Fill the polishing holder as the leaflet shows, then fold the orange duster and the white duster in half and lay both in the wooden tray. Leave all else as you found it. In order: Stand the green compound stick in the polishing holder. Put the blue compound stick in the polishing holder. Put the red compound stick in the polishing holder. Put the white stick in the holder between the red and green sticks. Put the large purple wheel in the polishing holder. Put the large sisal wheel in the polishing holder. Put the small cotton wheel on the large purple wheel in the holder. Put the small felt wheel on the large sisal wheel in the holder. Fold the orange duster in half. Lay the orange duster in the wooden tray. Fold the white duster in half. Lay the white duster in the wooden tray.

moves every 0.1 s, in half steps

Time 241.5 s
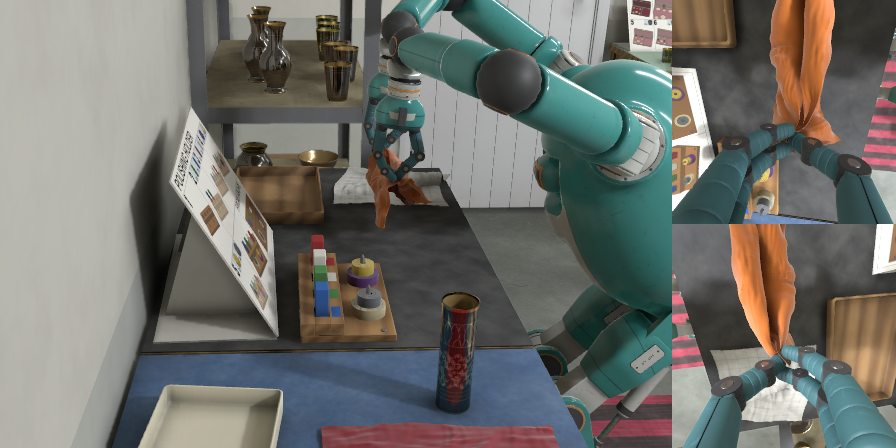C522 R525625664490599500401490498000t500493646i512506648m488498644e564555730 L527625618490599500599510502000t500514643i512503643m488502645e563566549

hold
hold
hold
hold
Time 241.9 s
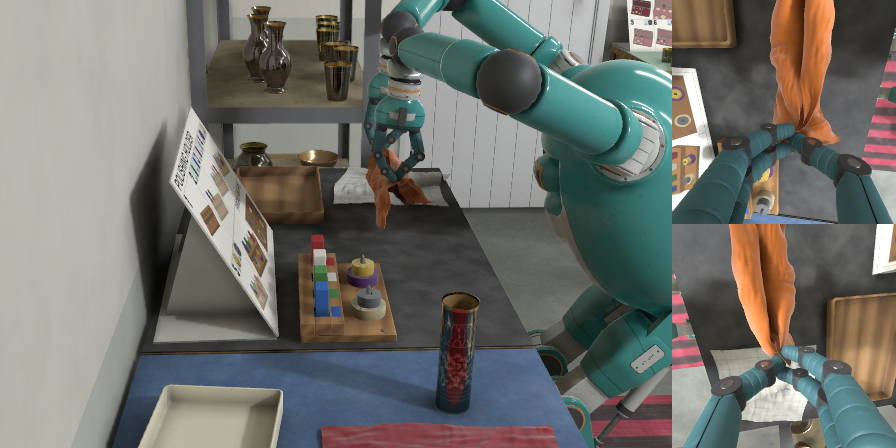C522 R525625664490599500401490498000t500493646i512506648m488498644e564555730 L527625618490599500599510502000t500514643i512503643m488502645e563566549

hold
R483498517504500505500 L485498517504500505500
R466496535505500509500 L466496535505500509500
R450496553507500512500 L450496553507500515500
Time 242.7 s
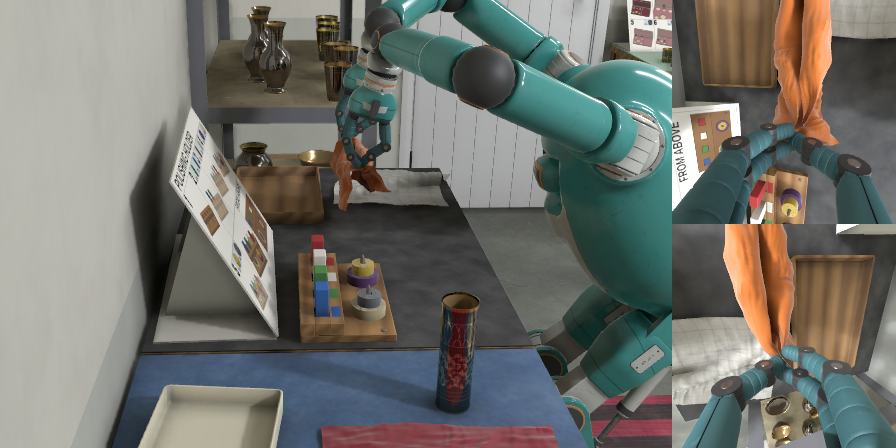C522 R508624683474596509404474497000t500493646i512506648m488498644e566557737 L510624637474596509597526504000t500514643i512503643m488502645e555567562

R432492568512498518500e505506519 L433492570511498520500
R433494570511498520500e504506517 L433494570511498520500
R432496568511498520500 L432496568511498520500
R426496565511498520500 L429496565512498521500
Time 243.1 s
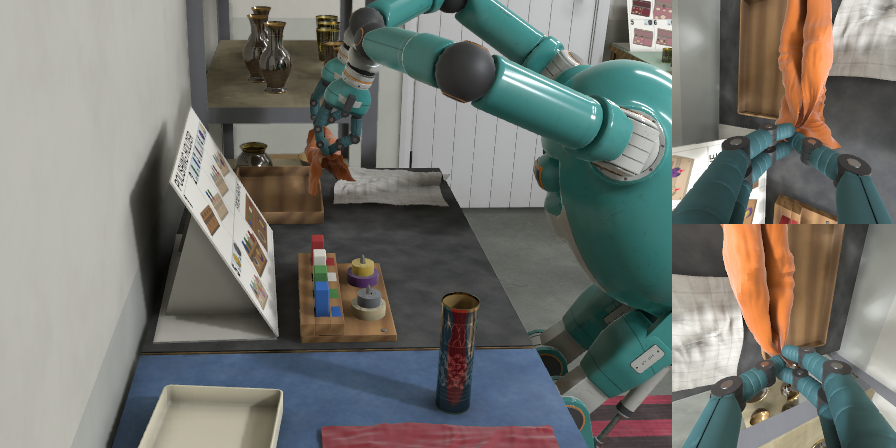C522 R492622698460590516408461492000t500494646i512506648m488498644e567558741 L495622652461591516592539508000t500514643i512503643m488502645e550568575

R423498557510498522500 L424498556510498522500
R416502539509498527500 L415502538507498528500
R410506522504496530500e480522488 L407506521504498530500
R404510505501496530500e474526477 L404510505502496532500
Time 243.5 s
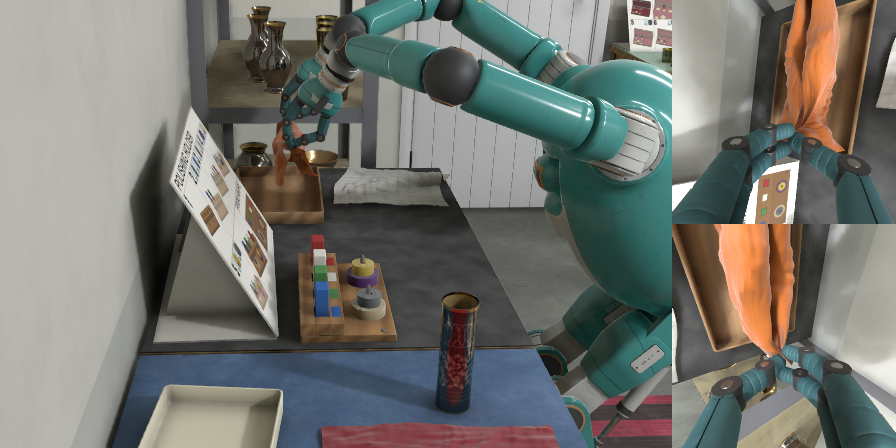C522 R474622707444581520417446488000t500494646i512506648m488498644e564563741 L476622661444581520583555511000t500514643i512503643m488502645e547573585

R404512495500496531500e471528470 L404514495502496532500
R404514493501496533500 L404516493501498533500
R410518493501496530500 L408518492500498531500
R435530493500498523500 L434528494500498523500
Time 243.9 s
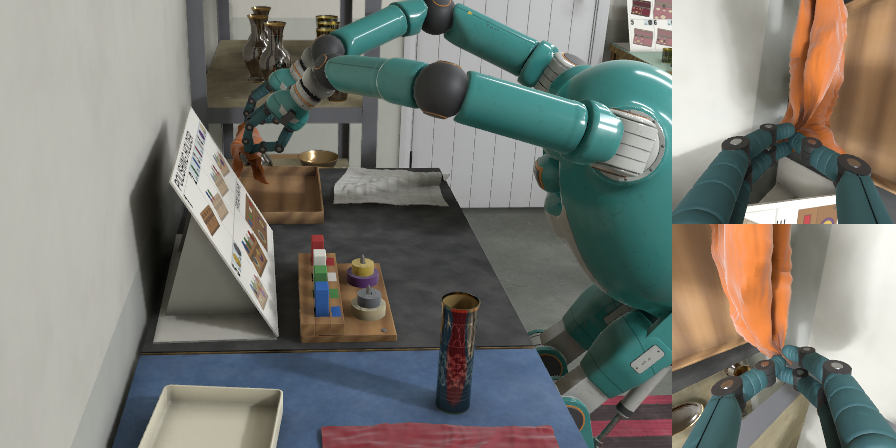C522 R453625707428566519431429486000t500494646i512506648m488498644e557571734 L455625661427566519569572514000t500513643i512503643m488502645e544580590

R461538493500498516500 L461538496501498514500
R483530495 L483532498
R496522498 L495522497
R507528499500500497500 L507528499500500497500
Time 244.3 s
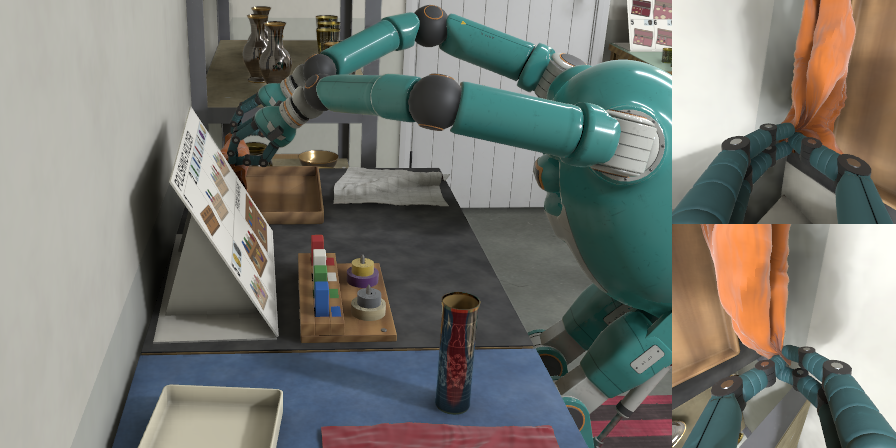C522 R447631706423561519436424485000t500494646i512506648m488498644e554576732 L450631660423561519564576515000t500513643i512503643m488502645e543585592

R517542499499500493500e500506503 L517542499499500493500
R527546501498502488500e501502504 L526548500500502490500
R535544502499502486500 L534544501500502487500
R545536502500502484500 L545536502500502484500
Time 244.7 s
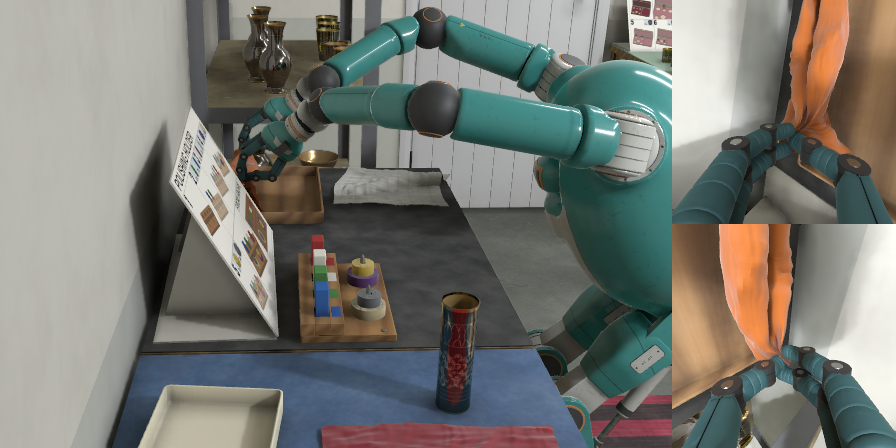C522 R453641706428567519431429486000t500494646i512506648m488498644e554577733 L455641660428566519569571514000t500513643i512503643m488502645e542588590

R552532504501502482500 L554532503499502480500e500492487
R554530503501502479500 L555530504500502477500e501492489
R554530503501504476500 L552528504501502476500e500498487
R551530503500504474500 L551532503501504476500e498504488
